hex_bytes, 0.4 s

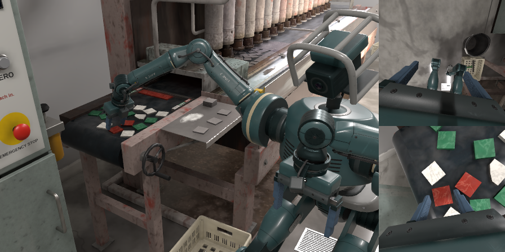R -311 602 1249, -30 90 31, 72 0 69, 57. L 230 503 574, 0 100 0, -68 0 73, 110. Base. Camera 1433, -1 44 90, 100 2 0

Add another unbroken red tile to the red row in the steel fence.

7D28078B57FC8087EE7C6800800800800800800000800800800
